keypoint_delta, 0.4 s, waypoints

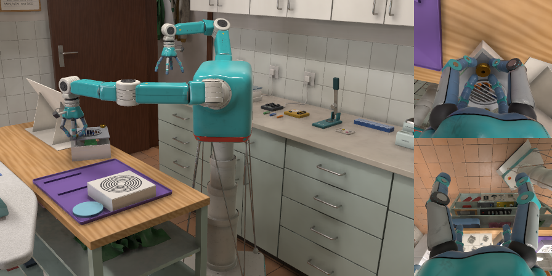R -199 422 2394, 0 100 0, -9 0 -100, 126, tips 0 -73 123, 72 0 123, 0 72 123, -72 0 123. L -555 595 1785, 1 100 0, -97 0 -22, 33, tips 0 23 123, 23 0 124, 0 -23 123, -23 0 123. Base. Camera 710, 0 32 95, 100 -1 0

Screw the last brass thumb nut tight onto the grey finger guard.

R500500500i500500500r500500500 L500500501531500468470500531t500499500i500500500m500500500r501500500 B500500500
